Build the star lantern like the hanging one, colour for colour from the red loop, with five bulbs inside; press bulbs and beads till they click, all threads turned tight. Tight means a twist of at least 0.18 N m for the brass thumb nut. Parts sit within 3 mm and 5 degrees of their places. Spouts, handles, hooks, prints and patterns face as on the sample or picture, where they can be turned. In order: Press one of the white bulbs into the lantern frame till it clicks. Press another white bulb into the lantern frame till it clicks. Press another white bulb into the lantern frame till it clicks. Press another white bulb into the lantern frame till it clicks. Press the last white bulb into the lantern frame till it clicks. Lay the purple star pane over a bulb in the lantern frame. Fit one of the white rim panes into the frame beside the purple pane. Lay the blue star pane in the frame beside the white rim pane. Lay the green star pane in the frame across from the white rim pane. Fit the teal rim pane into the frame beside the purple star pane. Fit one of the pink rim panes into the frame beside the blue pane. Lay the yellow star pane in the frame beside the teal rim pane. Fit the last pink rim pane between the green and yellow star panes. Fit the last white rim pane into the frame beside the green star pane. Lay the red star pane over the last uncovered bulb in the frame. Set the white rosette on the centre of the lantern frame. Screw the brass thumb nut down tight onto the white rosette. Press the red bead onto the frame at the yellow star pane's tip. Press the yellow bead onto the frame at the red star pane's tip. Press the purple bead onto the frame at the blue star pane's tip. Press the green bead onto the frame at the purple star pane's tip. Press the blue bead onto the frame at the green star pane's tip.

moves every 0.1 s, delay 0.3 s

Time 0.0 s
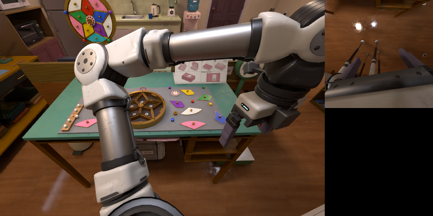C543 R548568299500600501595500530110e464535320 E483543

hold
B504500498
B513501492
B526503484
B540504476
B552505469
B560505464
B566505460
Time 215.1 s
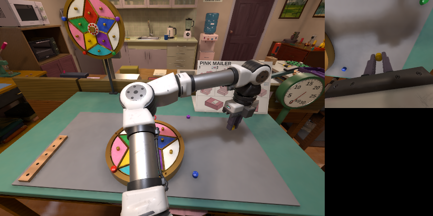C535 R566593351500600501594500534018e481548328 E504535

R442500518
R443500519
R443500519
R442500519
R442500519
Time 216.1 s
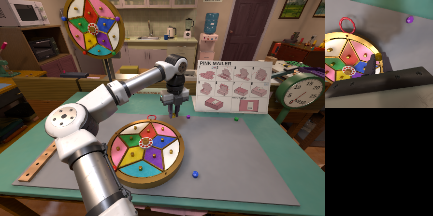C535 R507593370500600500594500534018e443555312 E504535

R464507512
R479509507
R492510503
R499508500
R500505500
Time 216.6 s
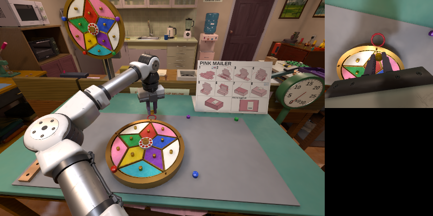C535 R484595378500600500594500535018e435558305 E504535

hold
hold
hold
R500507500
R500513500
R500516500
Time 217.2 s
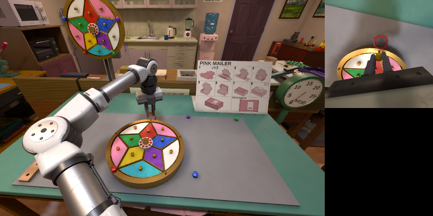C535 R483598378500600500594500534018e434560304 E504535

R500514500
R500513500
R500513500
R500513500
R500512500
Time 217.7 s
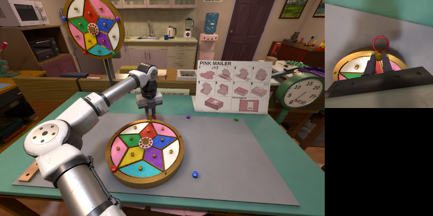C534 R483604378500600500594500534018e433563304 E504535

R500516500
R500517500
R500509500
R500501500
R500499500
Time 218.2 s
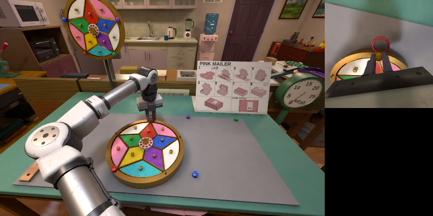C534 R483606379500600501594500534018e432565305 E504535

R500498500
hold
hold
hold
R500498500500500501513
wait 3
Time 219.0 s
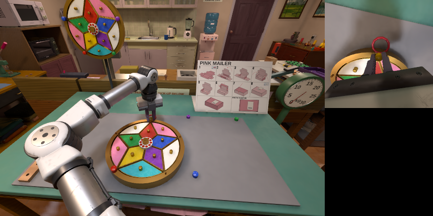C535 R483606378500600500594500534018e432564304 E504535

hold
hold
R500497500
R500490500
R506483502
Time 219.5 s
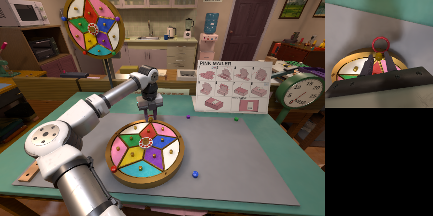C535 R483605378499600500594501534031e433563304 E504535

R518479506
R533482512
R546490516
R552498519
R554500519
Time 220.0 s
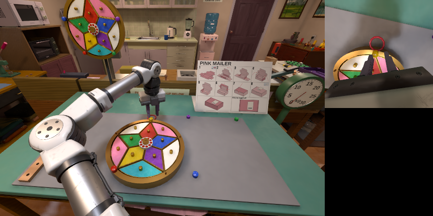C534 R486599379499600500594501535031e435560306 E504535

R554501519
R554502519
R552506519
R549512517
R540519514
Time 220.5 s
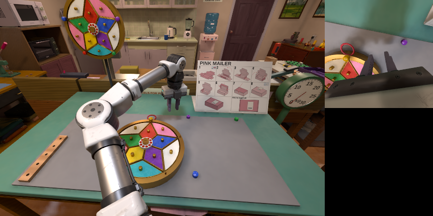C534 R514597389499600500594501534031e454558320 E504535

R526525509
R513524505
R505519502
R501511500
R500505500
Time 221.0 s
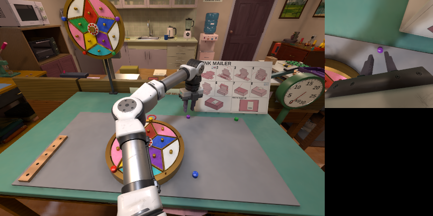C535 R533604396499600500594501534031e473561330 E504535

R499502500500500499500
hold
hold
hold
R500507499
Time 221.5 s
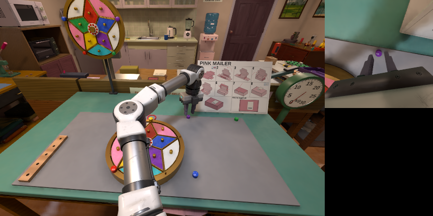C535 R534609396500600501594500535031e473564330 E504535

R500514499
R500516500
R500512500
R500507500
R499504500
hold
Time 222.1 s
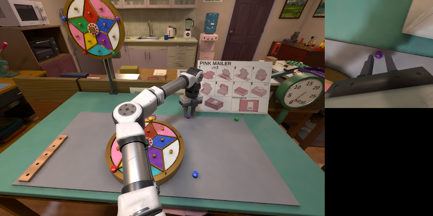C535 R534614396500600500594500535031e472566330 E504535

R500501500500500500469
hold
hold
hold
hold
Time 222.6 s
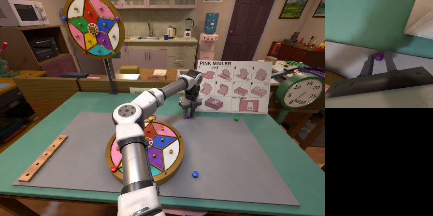C535 R534616396500600500594500535031e471567330 E504535

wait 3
R500493500
R500484499
R499470496
R497461491
R492457480
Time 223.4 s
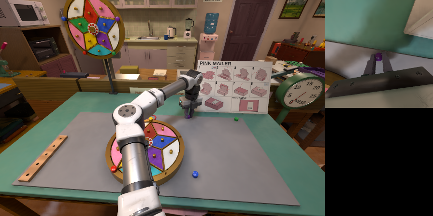C535 R534615396500600500594500535018e472567330 E504535

R487462468
R483473458
R481484451
R480493448
R480497447
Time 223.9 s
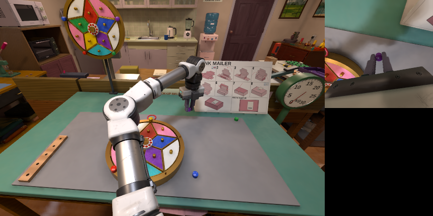C535 R531597388500600501594500534018e467558327 E504535

R481500448
R482502451
R485505459
R488507469e480500482
R494509482
